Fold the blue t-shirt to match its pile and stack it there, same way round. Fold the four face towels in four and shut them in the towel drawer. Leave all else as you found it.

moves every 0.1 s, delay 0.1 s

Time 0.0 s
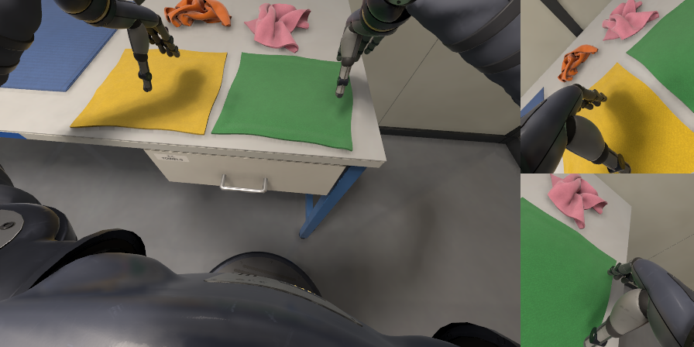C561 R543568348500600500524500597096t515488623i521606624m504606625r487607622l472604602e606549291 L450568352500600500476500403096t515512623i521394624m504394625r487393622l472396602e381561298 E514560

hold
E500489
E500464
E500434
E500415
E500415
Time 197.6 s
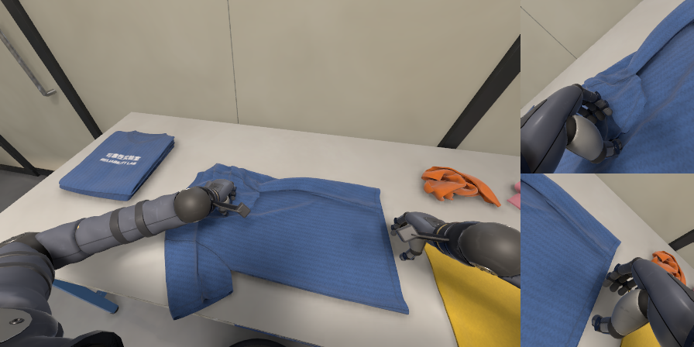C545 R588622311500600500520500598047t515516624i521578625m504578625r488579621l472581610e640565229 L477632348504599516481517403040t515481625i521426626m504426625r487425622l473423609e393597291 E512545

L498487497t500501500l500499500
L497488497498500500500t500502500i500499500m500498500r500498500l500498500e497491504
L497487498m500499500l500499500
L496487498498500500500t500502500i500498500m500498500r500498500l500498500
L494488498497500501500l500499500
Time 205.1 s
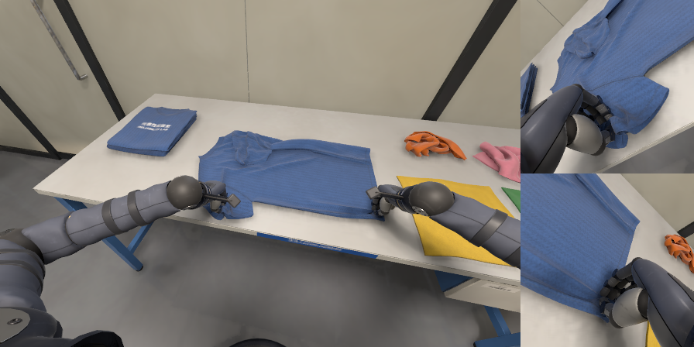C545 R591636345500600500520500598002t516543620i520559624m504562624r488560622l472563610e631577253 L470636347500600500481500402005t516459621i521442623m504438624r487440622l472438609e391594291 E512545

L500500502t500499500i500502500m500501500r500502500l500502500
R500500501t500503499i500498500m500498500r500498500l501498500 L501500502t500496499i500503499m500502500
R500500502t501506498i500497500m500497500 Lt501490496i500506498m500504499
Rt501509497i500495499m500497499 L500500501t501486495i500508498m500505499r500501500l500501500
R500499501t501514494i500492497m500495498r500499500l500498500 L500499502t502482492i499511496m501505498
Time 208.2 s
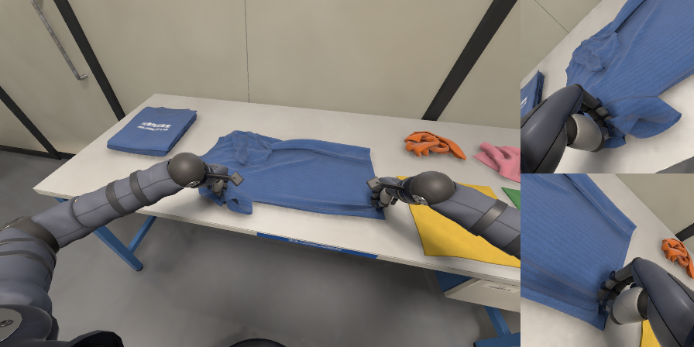C545 R592632348500600500520500598000t515546621i524554625m505556624r488552621l472554610e631576256 L472625354500600500480500402000t514455621i519443625m503445624r487449622l472447609e394592297 E512545

L501491505
Rt504523488
Rr500499500
Rl500499500 L500500500
hold
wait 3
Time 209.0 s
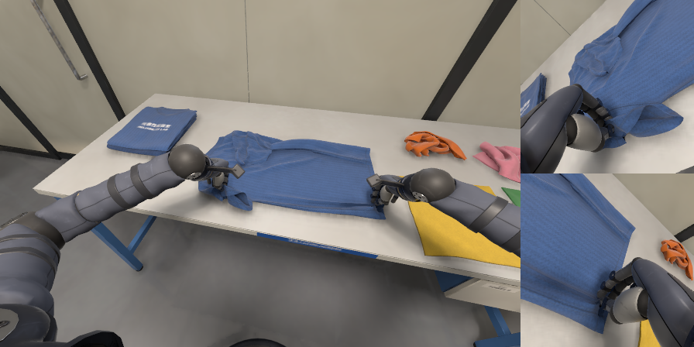C545 R592631349500600500520500598000t515546621i524555625m504556625r488551621l472553610e630576257 L473622356500600500481500402000t514455621i519443625m503445624r487449622l472447609e396591299 E512545

hold
R500498501 L501496502501500499500e498496501
R500497502 L501493504
R500495503 L501489506502500500500
R500494504 L502486508503500500500
R500493506 L504482511504500499500
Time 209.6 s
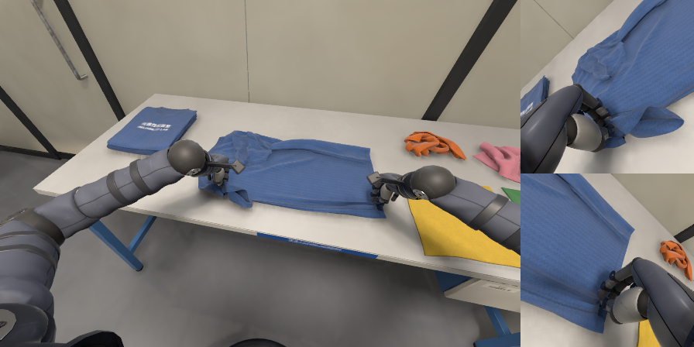C545 R592629350500600500520500598000t515546621i524555625m504556625r488551621l472553610e630575257 L473619358500600502480502402000t514455621i519443625m503445624r487449622l472447609e396590300 E512545

R500492508 L504481513504500499500
R501491509 L504481515504500499500
R501491510 L505481517504500499500
R501492510 L505483519505500499500
R501493511 L505486520505500499500
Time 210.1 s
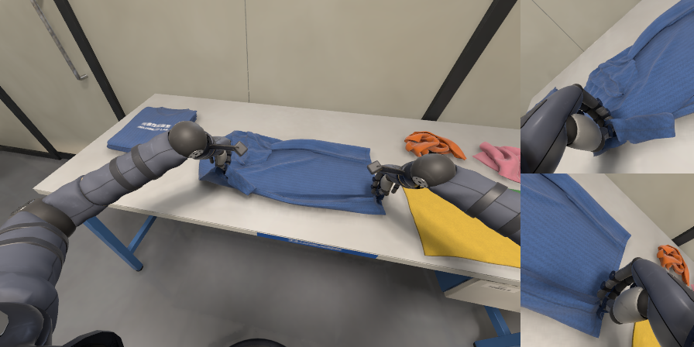C545 R592625355500600500520500598000t515546621i524555625m504556625r488551621l472553610e629574261 L476608367502599510480510402000t514455621i519443625m503445624r487449622l472447609e399588304 E512545

R501494511 L505489522504500499500
R502495512 L506491523504500499500
R502495513 L506493524504500499500
R502495513 L506494524504500500500
R501496512 L505494524504500500500
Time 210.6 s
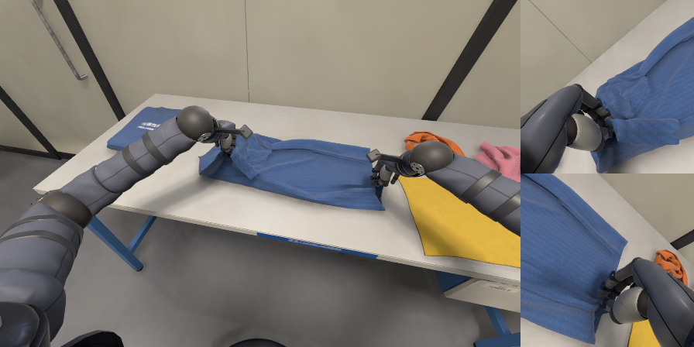C545 R593622362500600500520500598000t515546621i524555625m504556625r488551621l472553610e626573265 L479603380504598517481518403000t514455621i519443625m503445624r487450622l472447609e405587309 E512545

R502497512 L505495524504500499500
R502498512 L505497524503500499500e510496508
R503498513 L506498524503500499500
R503499513 L505501525504500499500
R502501512 L505503524504500499500
